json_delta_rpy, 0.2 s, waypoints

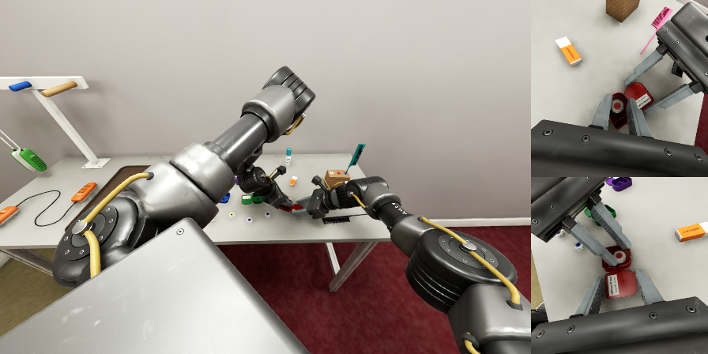R 517 270 16, -24 69 -68, 94 33 0, 51. L 506 316 29, 59 -29 -75, -44 -90 0, 25. Camera 110 58 578, 54 51 -67, 69 -72 0

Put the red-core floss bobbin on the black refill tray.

{"right": {"position": {"x": 0.0, "y": 0.3, "z": -1.2}, "rotation": {"roll": -0.1, "pitch": 0.0, "yaw": 0.0}, "grip": 0.44}, "left": {"position": {"x": 0.8, "y": 0.8, "z": -6.2}, "rotation": {"roll": 0.2, "pitch": 0.0, "yaw": 0.0}}}
